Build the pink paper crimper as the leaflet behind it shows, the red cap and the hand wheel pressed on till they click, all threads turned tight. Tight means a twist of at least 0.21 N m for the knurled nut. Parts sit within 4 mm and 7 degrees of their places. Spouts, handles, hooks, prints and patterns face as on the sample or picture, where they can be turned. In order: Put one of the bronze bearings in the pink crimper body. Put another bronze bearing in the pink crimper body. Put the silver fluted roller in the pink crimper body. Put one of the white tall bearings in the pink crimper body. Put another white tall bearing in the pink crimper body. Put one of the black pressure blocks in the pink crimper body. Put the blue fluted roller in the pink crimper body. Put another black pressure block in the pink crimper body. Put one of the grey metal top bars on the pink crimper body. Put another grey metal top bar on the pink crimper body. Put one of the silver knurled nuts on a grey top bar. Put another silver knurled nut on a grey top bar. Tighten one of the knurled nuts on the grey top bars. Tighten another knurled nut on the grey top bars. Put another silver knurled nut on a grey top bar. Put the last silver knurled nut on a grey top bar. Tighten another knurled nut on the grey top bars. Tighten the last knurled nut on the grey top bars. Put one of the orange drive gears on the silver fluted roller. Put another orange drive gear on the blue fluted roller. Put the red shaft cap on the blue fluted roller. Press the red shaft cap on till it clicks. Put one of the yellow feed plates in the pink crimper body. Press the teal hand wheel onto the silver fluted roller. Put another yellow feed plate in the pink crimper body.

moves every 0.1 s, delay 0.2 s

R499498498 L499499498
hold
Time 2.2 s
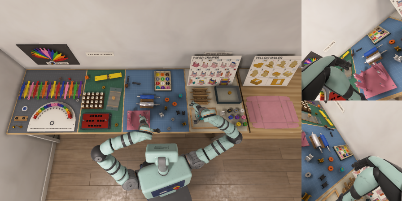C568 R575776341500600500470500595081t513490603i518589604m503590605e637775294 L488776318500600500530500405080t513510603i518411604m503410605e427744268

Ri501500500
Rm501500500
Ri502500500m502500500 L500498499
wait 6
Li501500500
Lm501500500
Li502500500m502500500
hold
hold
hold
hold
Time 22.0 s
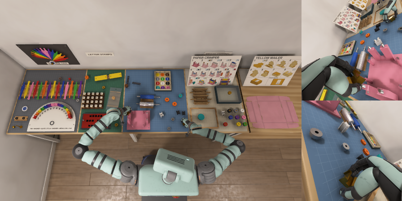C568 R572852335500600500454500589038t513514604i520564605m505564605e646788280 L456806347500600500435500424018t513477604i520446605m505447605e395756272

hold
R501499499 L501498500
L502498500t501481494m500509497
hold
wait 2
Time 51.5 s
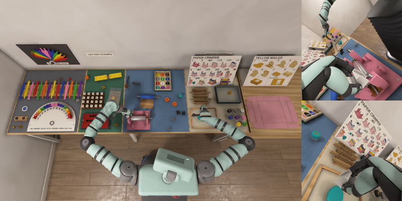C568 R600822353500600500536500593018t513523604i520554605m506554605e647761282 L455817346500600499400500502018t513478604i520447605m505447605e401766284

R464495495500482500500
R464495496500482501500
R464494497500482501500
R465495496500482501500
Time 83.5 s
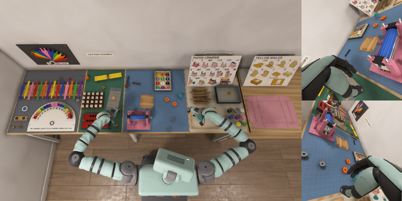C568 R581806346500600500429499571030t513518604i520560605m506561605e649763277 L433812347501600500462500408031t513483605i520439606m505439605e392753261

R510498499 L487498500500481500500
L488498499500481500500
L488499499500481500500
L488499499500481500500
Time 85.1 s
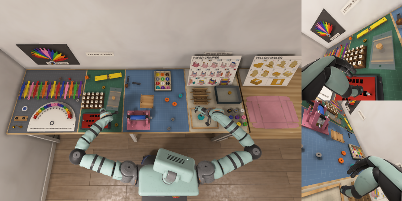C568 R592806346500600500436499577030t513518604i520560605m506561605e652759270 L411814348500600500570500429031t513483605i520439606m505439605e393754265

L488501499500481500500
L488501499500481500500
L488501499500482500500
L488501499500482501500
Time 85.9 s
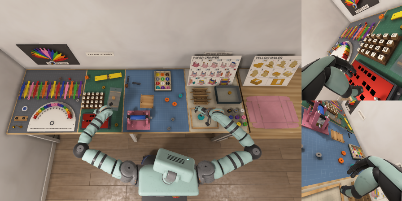C568 R592806346500600500436499577030t513518604i520560605m506561605e652759270 L400816348500600500598500480031t513483605i520439606m505439605e396758274

L488501499500482501500
L488501500500482500500
L489501500500483500500
L491500499500486500500
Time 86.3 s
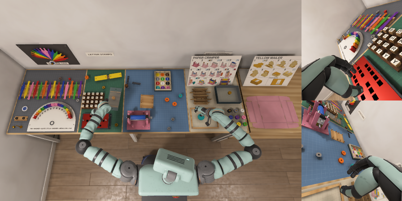C568 R592806346500600500436499577030t513518604i520560605m506561605e652759270 L394817348500600500600500509031t513483605i520439606m505439605e398759279

L495499499500492501500
R501498499
hold
L501498498501500500500
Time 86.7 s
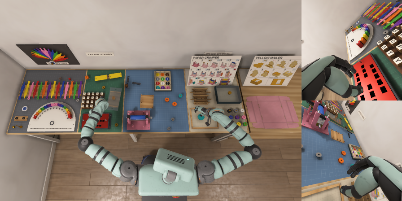C568 R591806346500600500436499577030t513518604i520560605m506561605e652759270 L390818349500600499596500529031t513483605i520439606m505439605e400760283

R500499499
L500499499
hold
hold
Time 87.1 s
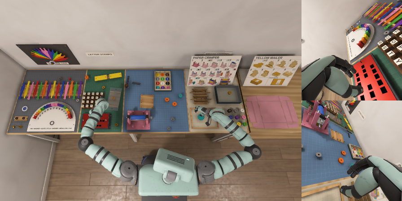C568 R592806346500600500436499577030t513518604i520560605m506561605e652759270 L390818348499600500596500530031t513483605i520439606m505439605e400760283

hold
R501499499 L499499499
hold
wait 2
B503501496
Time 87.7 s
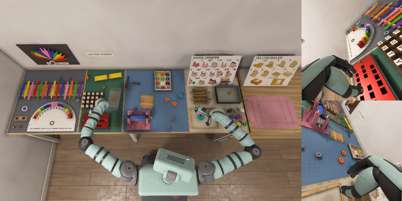C568 R592806346499600500436499577030t513518604i520560605m506561605e652759270 L390818349500600500596500530031t513483605i520439606m505439605e400760283

B513502485
L500499500 B526504470
L501501504499500500500 B538505456
B548506446
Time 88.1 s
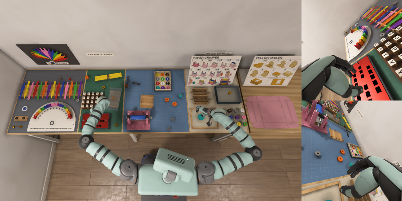C568 R595805346500600501439499579030t513518604i520560605m506561605e653760270 L393817355500600501596500526031t513483605i520439606m505439605e401760288

B554507440
B555507437
B553507439
B547506446
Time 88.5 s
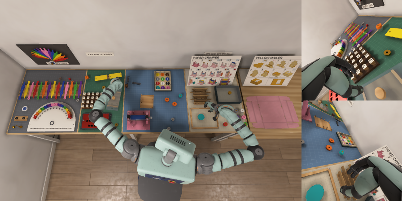C568 R610806355500600500451500587030t513518604i520560605m506561605e656760269 L412818393500600500599500512031t513483605i520439606m505439605e411760327

B538505456
B526504470
B513502485
hold
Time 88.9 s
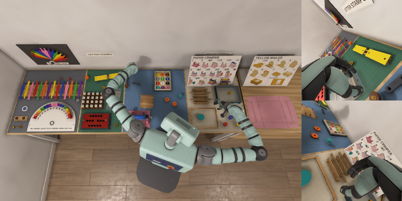C568 R631806360500600500467500594030t513518604i520560605m506561605e660759267 L442818433499600500600501494031t513483605i520439606m505439605e427760364

hold
hold
hold
hold
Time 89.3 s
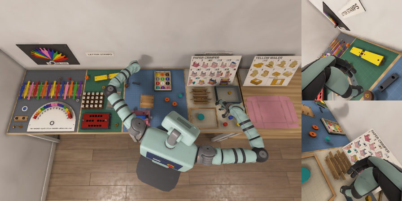C568 R632805358500600501469499595030t513518604i520560605m506561605e661759266 L445817434500600500600500493031t513483605i520439606m505439605e430760370

hold
hold
hold
L500505501
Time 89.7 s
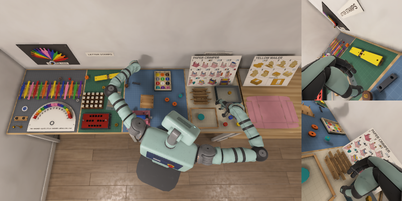C568 R632806360500600500468500595030t513518604i520560605m506561605e661760267 L445818436499600500600501493031t513483605i520439606m505439605e431760370

L500514507500501500500
L500525513500502500500
L501535517500502500500
L501540515501502500500
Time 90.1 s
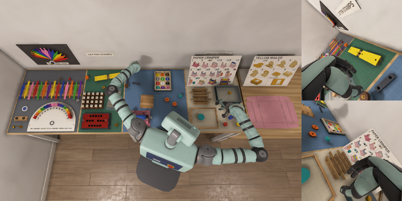C568 R632806359500600501468499595030t513518604i520560605m506561605e661759267 L445823438500600500600500492031t513483605i520439606m505439605e432762371

L500540511501502500500
L500538505
L500534501
L500525499
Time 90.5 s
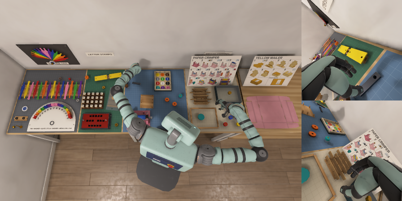C568 R632806359500600500468499595030t513518604i520560605m506561605e661759267 L445841444500600499599500489031t513483605i520439606m505439605e438773376

L500516499
L499508499
hold
hold
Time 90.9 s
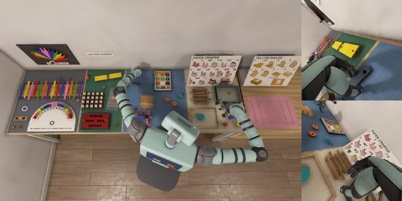C568 R632806359500600500468499595030t513518604i520560605m506561605e661759267 L445852444500600500599500489031t513483605i520439606m505439605e442780377

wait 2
L501499499500500499500t500497500i500504500m500503500
L501500500t500494500i500506500m500505500
Li500506500m500505500
L501499499t500495500i500507500m500505500
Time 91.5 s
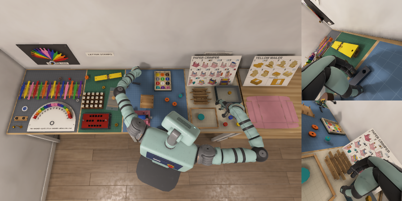C568 R632806359500600500468499595030t513518604i520560605m506561605e661759267 L446852444500600500599500489030t513482605i520440606m505440605e442780377

Lt500495500i500507500m500505500
Lt500496500i500507499m500505500
Lt500495500i500508499m500506500
Lt500495499i499505499m500502499
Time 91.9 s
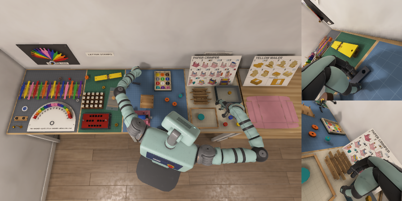C568 R632806359500600501468499595030t513518604i520560605m506561605e661759267 L446852445500600500599500489018t513476605i520445606m505445605e442780377

Lt501487495i498507497m500505497
Lt502479492i498510496m500508496
R500499500500501500500 L500498499t503479492m499509496
R504500504500505500500 L500491499t503479492i498511496
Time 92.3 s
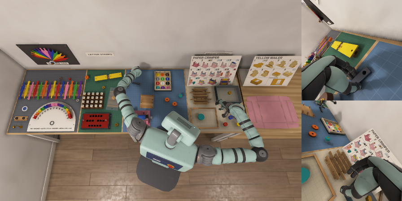C568 R632806359500600500468499595030t513518604i520560605m506561605e661759267 L446852445500600500599500489014t512475605i520449606m505448605e442780377

R509501509500509500500 L499482499
R514503514500513500500 L499471499500503500500
R517504517501516500500 L500463498500506500500m500510496
R518504518501518500500 L500464498500511500500
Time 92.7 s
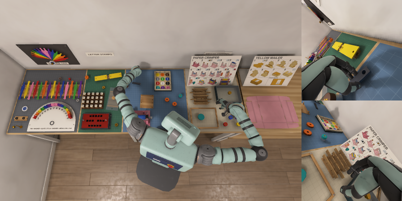C568 R634806362500600500475500597030t513518604i520560605m506561605e661760268 L446849445500600500599500489012t512474604i521449606m505448605e441778377

R518504518500518499500 L499469499500516500500
R518504519500518499500 L500475498500518500500
R518505519501518499500 L503479497500518500500
R518504519501518500500 L506483495500518500500
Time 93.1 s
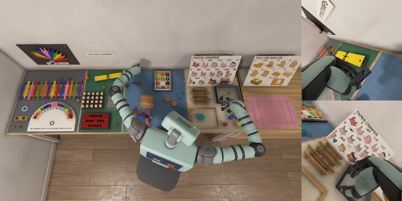C568 R641808369499600500498500600030t513518604i520560605m506561605e661763275 L446836445500600500597500476012t512474604i521449606m505448605e434770373

R518504518500518500500 L509485493500518500500
R518504518500518499500 L513488492500518500500
R518505518501518499500 L515490490500518499500
R518505519501518499500 L516491489500518499500
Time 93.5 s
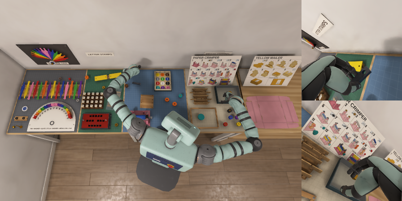C568 R650811379499600500528500596030t513518604i520560605m506561605e660766283 L448827443500600500585500447012t512474604i521449606m505448605e428765368

R518504519500517499500 L517492489500518500500
R518504519500517500500 L517492489500518500500
R518504519501518500500 L517492489500517500500
R518504518501518499500 L517492489500517500500
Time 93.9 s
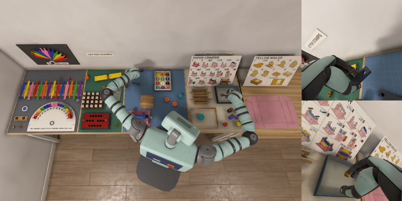C568 R657814386500600500550500587030t513518604i520560605m506561605e657769293 L455824439500600500569500428012t512474604i521449606m505448605e423762364

R518504517500518499500 L517492489500518499500
R515503515500515499500 L517492489500518499500
R511502511500511499500 L517492489500518500500
R506501506501506499500 L516491489500518500500
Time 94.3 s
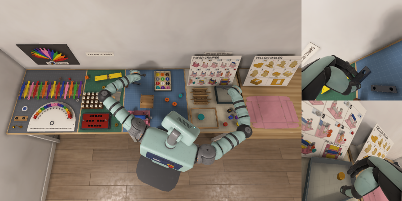C568 R667817396499600500574501568030t513518604i520560605m506561605e651771304 L463821434500600501543501410012t512474604i521449606m505448605e420760361

L517491488499518500500
L517492488500518500500
L517492489500518499500
L517492489500518499500
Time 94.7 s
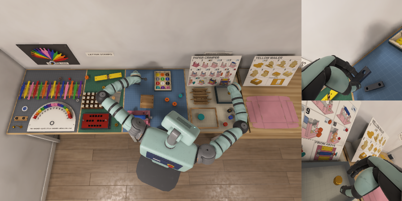C568 R670818400500600500580500560030t513518604i520560605m506561605e648772310 L471818430500600500517500401012t512474604i521449606m505448605e418758358

L517492489500518500500
L517492489500518500500
L518492489500518500500
L517492489500517500500e502495501
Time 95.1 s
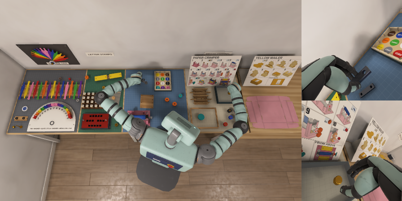C568 R670818399500600501580499560030t513518604i520560605m506561605e648772310 L477815426500600501492501400012t512474604i521449606m505448605e417756356

L517492489500518499500e503496502
L517491489500518499500
L517491489500518500500
L517492489500518500500
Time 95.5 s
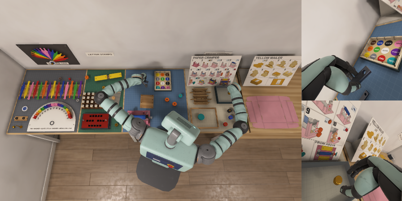C568 R670818399500600501580499560030t513518604i520560605m506561605e648772310 L486812421500600501462501408012t512474604i521449606m505448605e417754356

L517492489500518500500
L517492488500518500500
L517492488500518500500
L517492489499518500500
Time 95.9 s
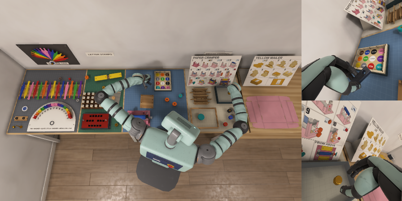C568 R670818399500600501580499560030t513518604i520560605m506561605e648772309 L494809416500600501438501422012t512474604i521449606m505448605e418754357

L517492490500517500500
L516493490500516499500
L512494491500513500500
L506496495500507500500
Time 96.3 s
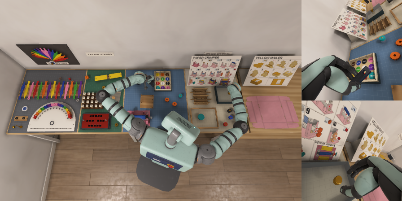C568 R670818399500600501580499560030t513518604i520560605m506561605e648772309 L502806411500600501419500442012t512474604i521449606m505448605e420755359

L502497498
hold
L500498499500500500500
B500501501
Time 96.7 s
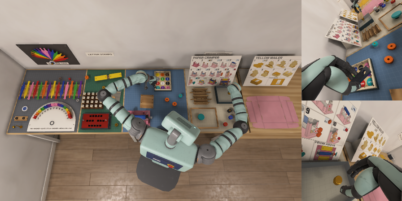C568 R670818399500600501580499560030t513518604i520560605m506561605e648772309 L505805409501600500412501452012t512474604i521449606m505448605e421756361

B495505509
L499499499 B486514524
R496495497 B477524540
B469531553
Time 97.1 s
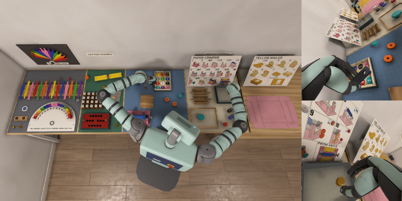C568 R666819402500600500579500561030t513518604i520560605m506561605e647772310 L502805409500600500413500450012t512474604i521449606m505448605e419756360

B464536562
B462538566
L502498499 B462538564
B466534558
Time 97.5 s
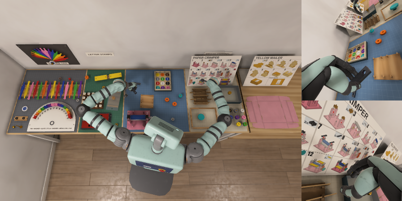C568 R622817415500600501567499574030t513518604i520560605m506561605e623772321 L458805393501600500423501436012t512474604i521449606m505448605e390756334

B472528549
B481520535
B490510518
B497506509
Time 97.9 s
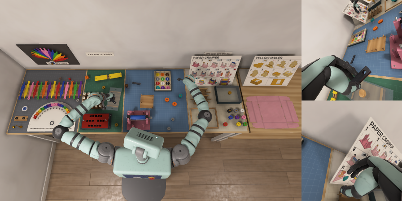C568 R578817420501600501554499584030t513518604i520560605m506561605e593772329 L420805372501600501435501424012t512474604i521449606m505448605e362756301

B500512517
B500523533
R492493497500500499500 B498534547
Lt504480492m500510494 B497542558
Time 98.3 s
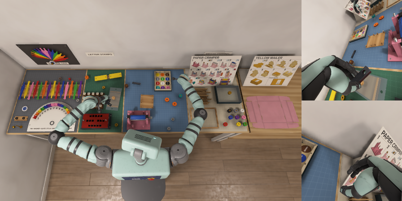C568 R567819425499600500549500587030t513518604i520560605m506561605e583772332 L412805368499600500439500421012t512474604i521449606m505448605e354757292

B497547564
B496547565
B496544562
R505500499 B497537554
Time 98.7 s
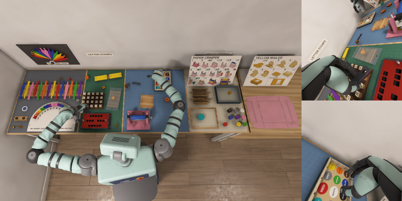C568 R511817433501600500533499594030t513518604i520560605m506561605e550772346 L369806349501600501454501411012t514474604i521449606m506449604e331756266

Lm499509497 B498529541
B499518526
B500507510
hold
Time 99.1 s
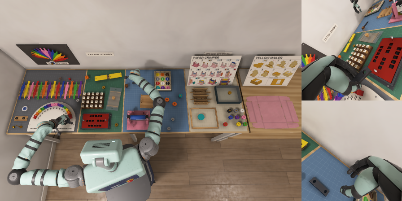C568 R468817433501600500519499598030t513518604i520560605m506561605e517772353 L341805329501600501468501405012t514474604i521449606m506449605e314756239

hold
hold
hold
hold
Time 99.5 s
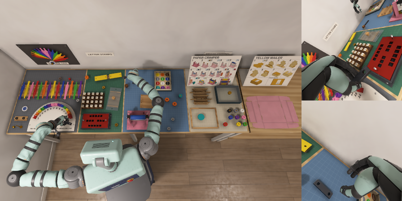C568 R468818434500600500518500598030t513518604i520560605m506561605e513772353 L341805329500600500469500405012t514474604i521449606m506449605e312756236

hold
Lt501480492
hold
hold
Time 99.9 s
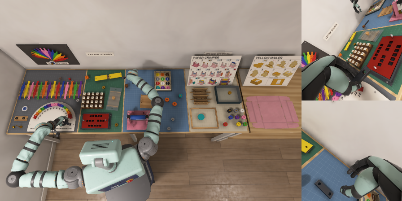C568 R467817434500600500518500598030t513518604i520560605m506561605e513772354 L340805328500600501469501405012t514474604i521449606m506449605e312756236

R501505499
R500514499
R499527500
R499537501
